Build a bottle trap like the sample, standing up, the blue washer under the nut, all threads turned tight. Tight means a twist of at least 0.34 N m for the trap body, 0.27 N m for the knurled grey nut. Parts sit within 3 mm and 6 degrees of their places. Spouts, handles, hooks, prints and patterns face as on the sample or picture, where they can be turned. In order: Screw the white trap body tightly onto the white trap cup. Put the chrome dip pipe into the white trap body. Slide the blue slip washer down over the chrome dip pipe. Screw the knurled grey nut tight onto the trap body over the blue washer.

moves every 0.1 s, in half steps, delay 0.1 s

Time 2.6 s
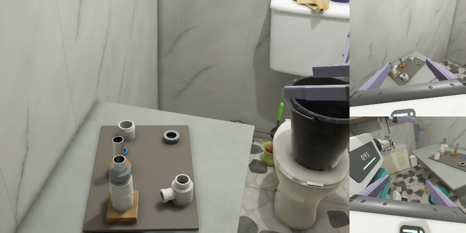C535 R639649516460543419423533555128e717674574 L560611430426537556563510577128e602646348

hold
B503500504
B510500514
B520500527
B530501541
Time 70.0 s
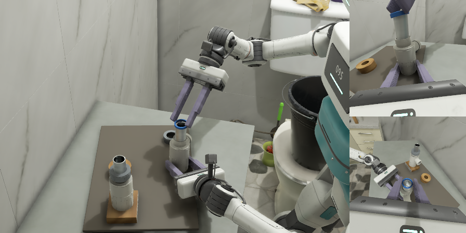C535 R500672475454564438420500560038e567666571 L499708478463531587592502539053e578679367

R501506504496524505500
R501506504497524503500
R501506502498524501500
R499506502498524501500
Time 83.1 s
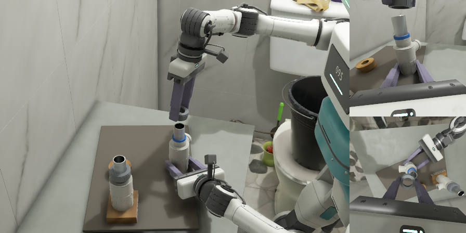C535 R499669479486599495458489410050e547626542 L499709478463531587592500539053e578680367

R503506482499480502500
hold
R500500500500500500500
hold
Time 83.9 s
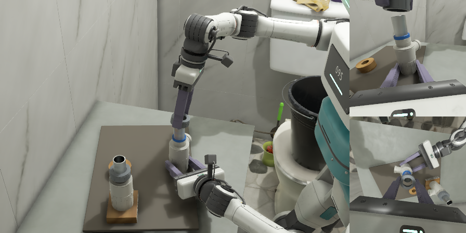C535 R500672476485599493469489405050e547627542 L499709478463531587592500539053e578680367

R498524499
R496514499
R493506496
R495504496504500495500
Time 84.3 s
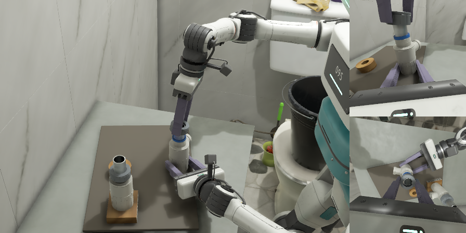C535 R499677475485599494469489405050e547630541 L499709478463531587592500539053e578680367

R498508499508500488500
R504512501507500481500
R507514504507500481500
R505510504505500489500
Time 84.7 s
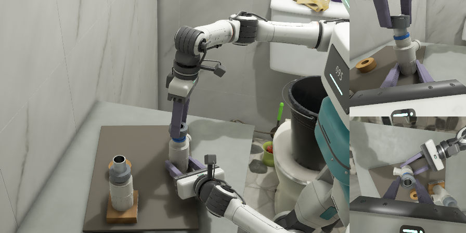C535 R499678475493600498469496405050e546629536 L499709478463531587592500539053e578680367

R502502501
hold
hold
R500512500502500499500
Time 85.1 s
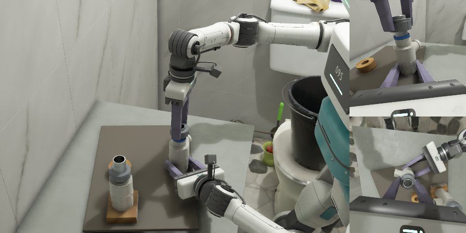C535 R500680475498600500469499405050e546629533 L499709478463531587592500539053e578680367

R500524500
R500526500501500498500
R502518501
R502510501
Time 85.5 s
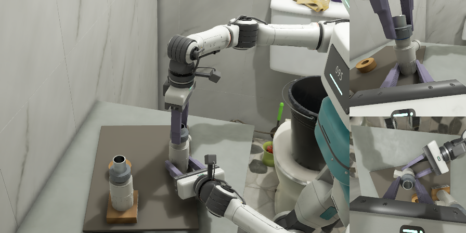C535 R500684475500600501469501405050e546631532 L499709478463531587592500539053e578680367

hold
hold
R500504500500544500500
R500504500500588500500
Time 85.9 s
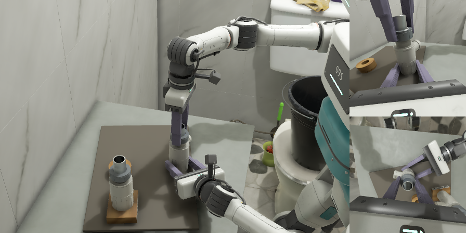C535 R500684475500600500469500405050e546631533 L499709478462531587592500539053e578680367

R500504500500604500500
R500504500500606500500
R500504500499606502500
R500504500499606502500
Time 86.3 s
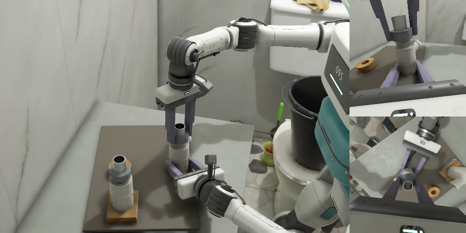C535 R500684475500600501414500449050e546632532 L499709478463531587592500539053e578680367

R498504499499606502500
R498504499499606502500e501512496
R498504499499606502500
R498504501501606502500
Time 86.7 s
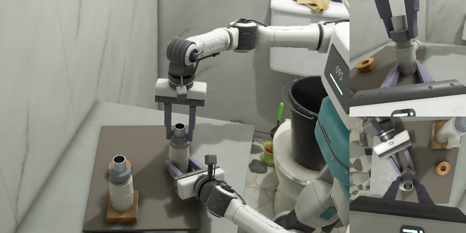C535 R500685475501600501406500535050e546633532 L499709478463531587592500539053e578680367

R498504501501606502500
R498504501501606502500e501498504
R499504502501606502500
R499504502501606502500
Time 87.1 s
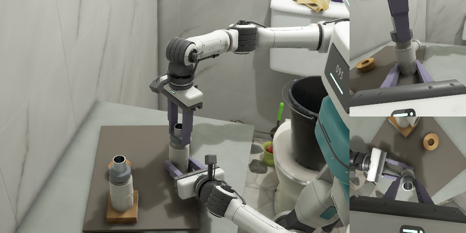C535 R500685475501600500460500592050e546633532 L499709478462531587592500539053e578680368

R498504501501606502500
R498504501503606503500
R498504501503606503500
R499504502501606502500
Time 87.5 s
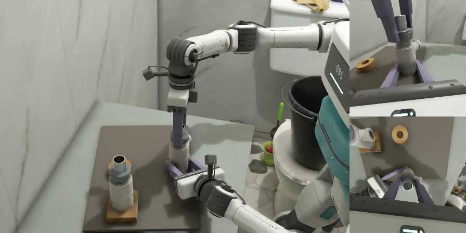C535 R500685475501600500537500593050e546634532 L499709478462530588592500539053e578680368

R499504502501606502500
R499504502502606501500e498490499
R499504502502606501500
R499504502502606501500
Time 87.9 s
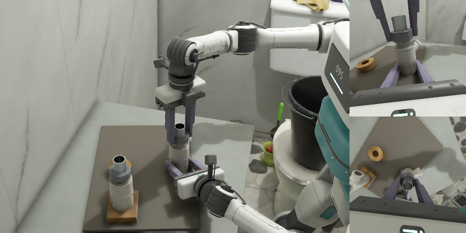C535 R500685475500600500592500538050e546634533 L499709478463531588592500539053e578680367

R499504502502606501500
R499504502502600501500
R499504502502562501500
R499502502502522501500
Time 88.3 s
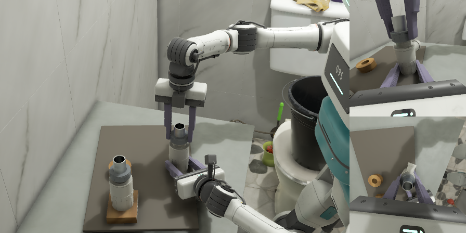C535 R500685475500600500594500467050e546634532 L499709478463531587592500539053e578680367

hold
hold
R499504502502500501514
hold
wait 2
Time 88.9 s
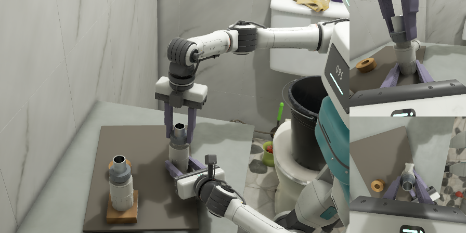C535 R500685475500600500593500463050e546634532 L499709478462531587592500539053e578680367

hold
R500500500
R501498498502494501500
R500498500502454501500
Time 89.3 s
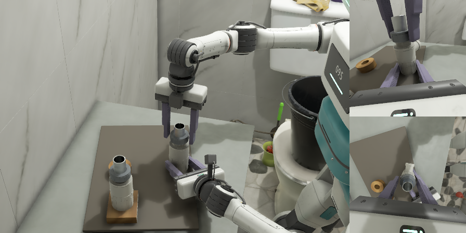C535 R500685476500600501593501464064e546635532 L499709478463531587592500539053e578679367

R500500500501412498500
R500500500501396498500
R500500500500392500500
R500500500500392500500
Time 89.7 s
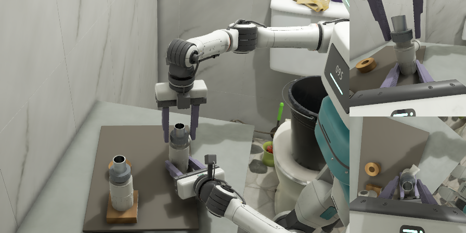C535 R500685475499600501593500536064e546633532 L499709478463531587592500539053e578680367

R500500500501392498500
R500500500501390498500
R500500500501390498500
R500498500500392500500
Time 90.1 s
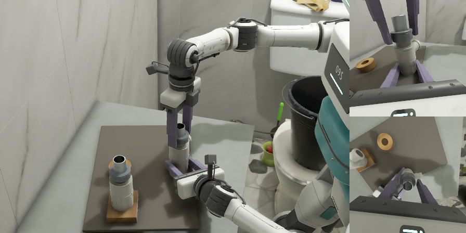C535 R500685476500600501536499593064e546632532 L499709478463531587592500539053e578680367

R501498498500392500500
R500500500501392498500
R500500500501392498500
R500500500501392498500
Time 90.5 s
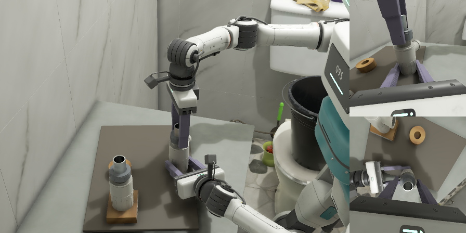C535 R500685475500600501456499590064e546631533 L499709478463531587592500539053e578680367

R500500500501390498500
R500500500499390498500
R500500500498392499500
R499500502500392500500
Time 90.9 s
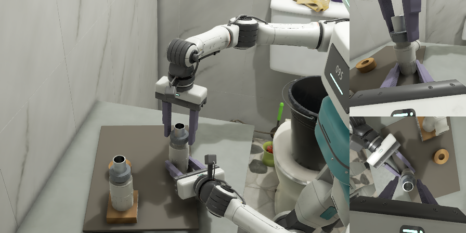C535 R500685475500600501407500538064e546630533 L499709478463531587592500539053e578680367

R500500500500392500500
R498500499501392498500
R500500500501392498500
R501500498501390498500
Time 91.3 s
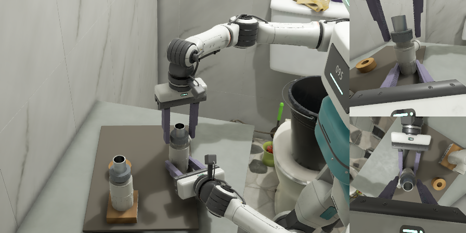C535 R500685476500600501414500448064e546629533 L499709478463531587592500539053e578680367

R500500500500390500500
R500500500500392500500
R499500502501392498500
R500500500501392498500
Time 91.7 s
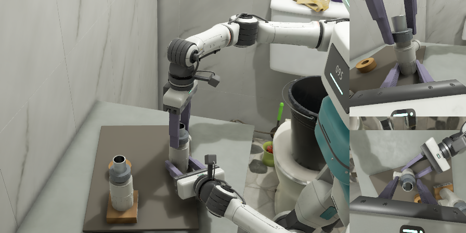C535 R500685476500600501481501402064e546628533 L499709478463531587592500539053e578680367

R500500500500392500500
R500500500500394500500
R500500500502402501479
R500500500500438500500
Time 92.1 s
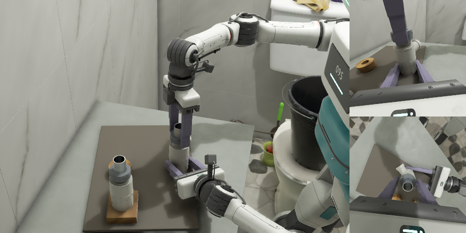C535 R500685476500600501556501417064e546628533 L499709478463531587592500539053e578680367

R500498500500476500500
R500498500500494500500
hold
hold
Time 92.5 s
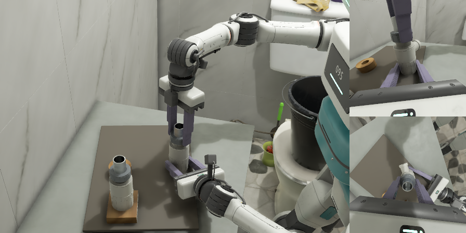C535 R500685475500600501565501424050e546628533 L499709478463531587592500539053e578680367

R500500500500500500492
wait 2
R500500500500546500500
R500500500500592500500
R500500500500608500500e499510496
R500500500499608502500
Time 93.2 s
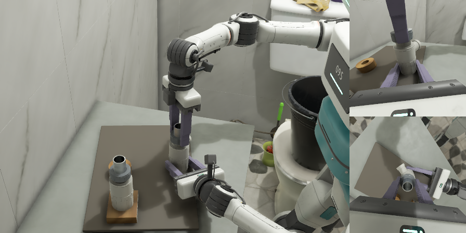C535 R500685475500600501526501403050e546629533 L499709478463531587592500539053e578680367

R500500500499608502500
R500500500499610502500
R498500499499610502500
R498500499499608502500
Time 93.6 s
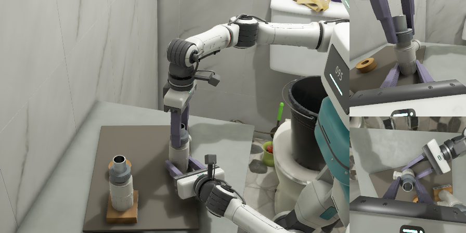C535 R500685475500600501455501411050e546629533 L499709478463531587592500539053e578680367

R498500501499608502500
R499500502501608502500
R499500502501610502500
R500500500501610504500
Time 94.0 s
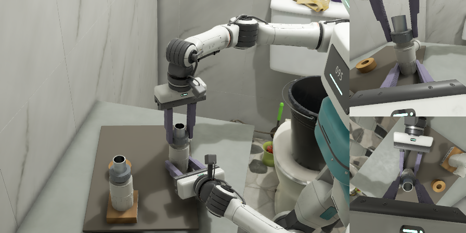C535 R500685475501600500404501472050e546630533 L499709478463531587592500539053e578680367

R498500501501608502500
R498500501501608502500
R498500501501610502500
R499500502503608503500
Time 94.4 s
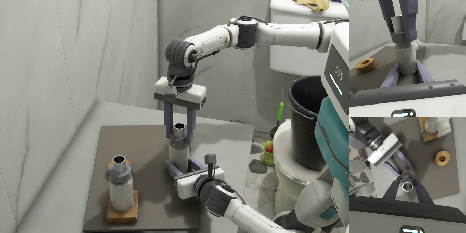C535 R500686475501600500415501552050e546630533 L499709478463531588592500539053e578680367

R499500502503608503500
R500500500503610503500e499510496
R499500502503610503500
R499500502503608503500
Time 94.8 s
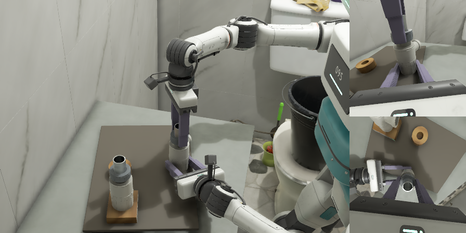C535 R500686475501600500491500600050e546632533 L499708478463530588592500539053e578680367

R499500502501608502500
R499500502502610501500
R500500500502610501500
R500500500504608501500
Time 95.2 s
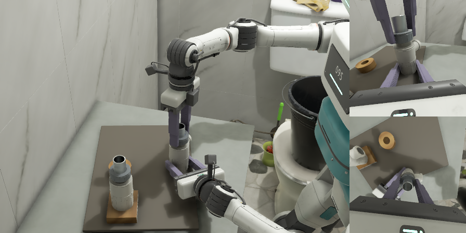C535 R500686475500600500567500574050e546633533 L499709478463531588592500539053e578680367

R500500500502608501500
R500500500502608501500
R500500500502608501500
R500500500502602501500
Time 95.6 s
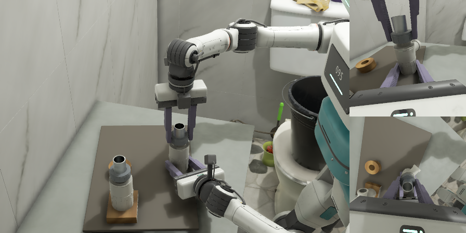C535 R500686475500600500600500501050e546633532 L499709478463531588592499539053e578680367

R502500501500564500500
R500500500500522500500
R500500500
hold
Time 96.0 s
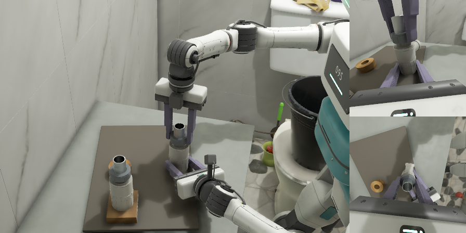C535 R500686475500600500593500463050e546634532 L499709478463531588592500539053e578680367

R500500500500500500514
hold
hold
hold
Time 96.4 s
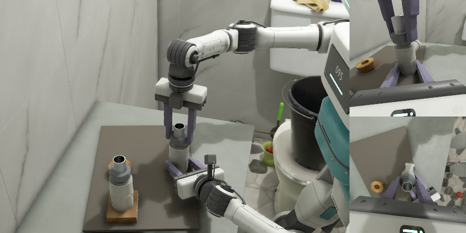C535 R500686475500600500593500463064e546634532 L499709478463531587592500539053e578680367

R500500500502492501500
R500500500502454501500
R500500500501414498500
R502500501501394498500
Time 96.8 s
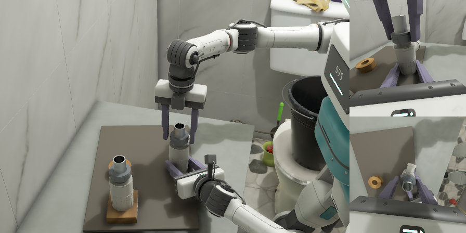C535 R500686475500600501599501486064e546633532 L499709478463531587592500539053e578680367

R502500501500390500500
R500498500500392500500
R498498499501392498500
R499500498501392498500
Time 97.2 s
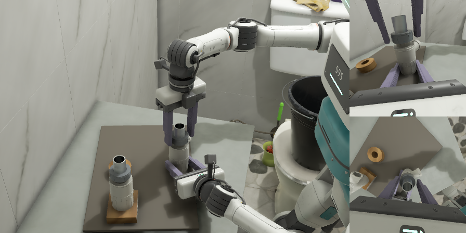C535 R500686476500600501577500563064e546632533 L499709478463531587592500539053e578680367

R500500500500392500500
R500500500500390500500
R500500500501390498500
R500500500501392498500
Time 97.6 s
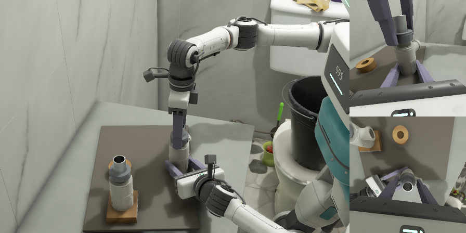C535 R500686476499600501505499600064e546631533 L499709478463531587592500539053e578680367

R500500500501392498500
R500500500501392498500
R500500500500392500500
R500500500500390500500
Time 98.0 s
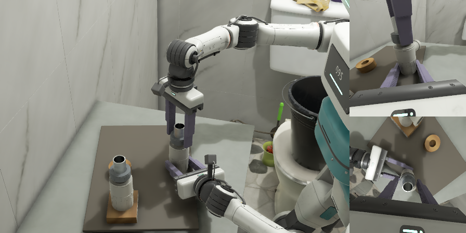C535 R500686475500600501423499564064e546630533 L499709478463531588592500539053e578680367

R500500500501390498500
R500500500501392498500
R500500500501392498500
R500500500501392498500
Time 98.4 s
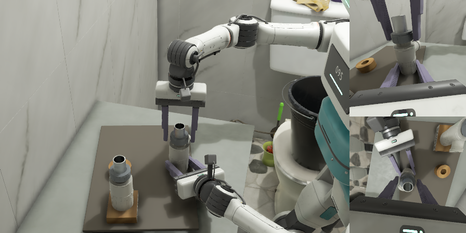C535 R500686476500600501401500486064e546629533 L499709478463531587592500539053e578680367

R500500500501392498500
R500500500501390498500
R500500500501390498500
R500500500501392498500
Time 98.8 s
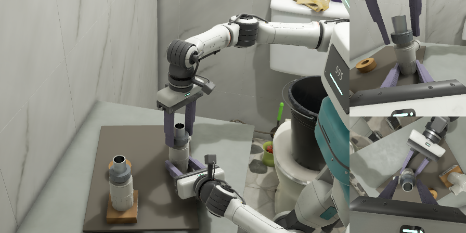C535 R500686476500600501435501424064e546629533 L499709478463531587592500539053e578680367

R500500500500392500500
R500500500500392500500
R500500500501392498500
R500500500501394498500
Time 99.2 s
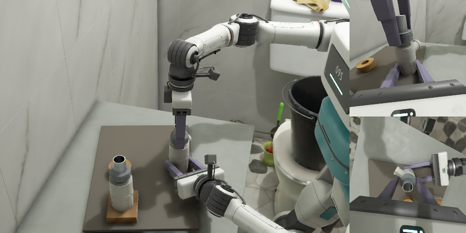C535 R500686476500600501522501402064e546628533 L499709478463531587592500539053e578680367

R500500500501402498480
R500500500500438500500
R500500500500476500500
R500500500500494500500
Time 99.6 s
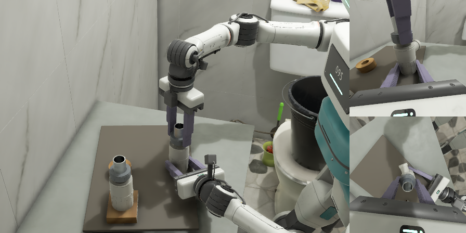C535 R500686475500600501565501424051e546628533 L499709478463531587592500539053e578680367

hold
hold
R500500500500500500493
hold
R500500500500500500504
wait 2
R500500500500546500500
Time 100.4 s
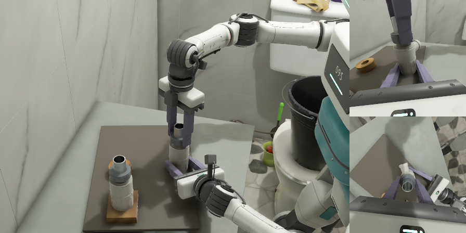C535 R500686475500600501566501425051e546628533 L499709478463531587592500539053e578680367

R500500500500592500500e500506500
R500500500499608502500
R500500500499608502500
R500500500499610502500
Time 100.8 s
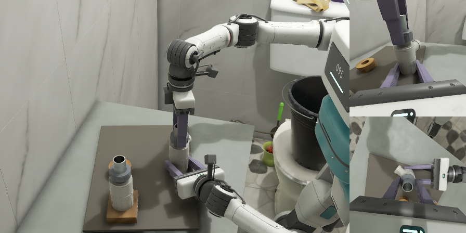C535 R500686475500600501506501400051e546629533 L499709478463531587592500539053e578679368

R500500500499610502500
R500500500499608502500
R498500501499608502500
R498500501499610502500
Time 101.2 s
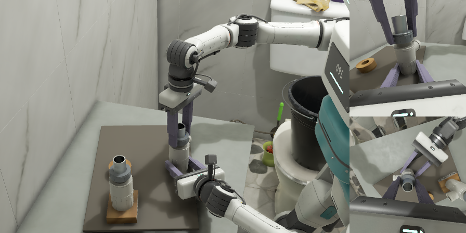C535 R500686475501600501424501435051e546629533 L499709478463531587592500539053e578679368

R498500499501610502500
R498500499501608502500
R499500502501608504500
R499500502501610504500
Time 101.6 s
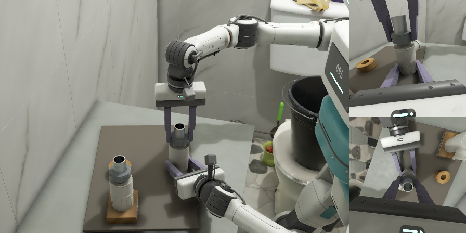C535 R500686475501600500401501513051e546630533 L499709478463531588592500539053e578679368

R498500501501610502500
R498500501501608502500e499510498
R498500499503608503500
R500500500503610503500
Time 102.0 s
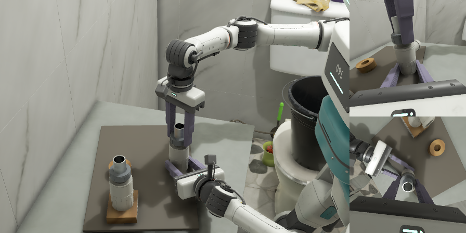C535 R500686475501600500442501582051e546631533 L499709478463530588592500539053e578680368

R499500502503610503500
R499500502501608502500
R499500502501608502500
R498500501504610501500
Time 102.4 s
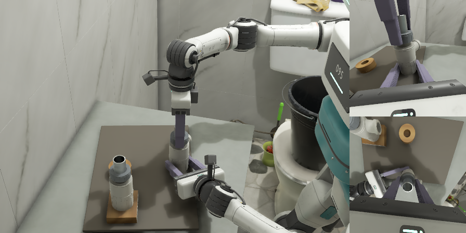C535 R500686475500600500511500599051e546632533 L499709478463531588592500539053e578680368

R499500502504610501500
R499500502501610502500
R499500502501608502500
R500500500502608501500
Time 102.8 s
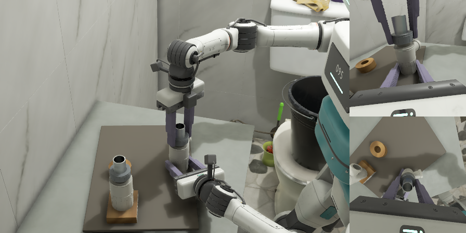C535 R500686475500600500586500550051e546633533 L499709478463531588592500539053e578679368

R500500500502610501500
R500500500502610501500
R500500500502604501500
R496500499499570502500
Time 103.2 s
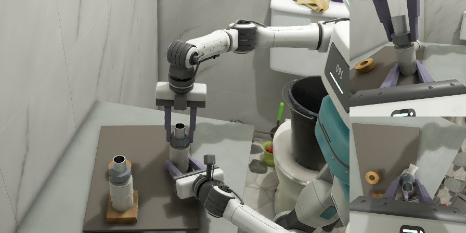C535 R500686476501600502597500476051e546634532 L499709478466531589593500536053e578680368

R496500499497532503500
hold
R496500501
L495500496500490500519
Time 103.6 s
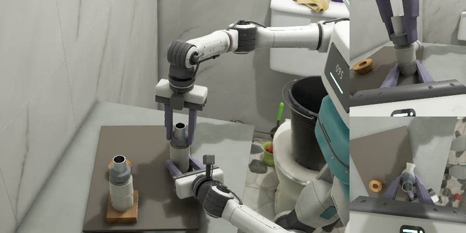C535 R500686475500600501594500467051e546634532 L499708479467531589594499535053e578680369

hold
hold
L493500496499490502500
L495502496
hold
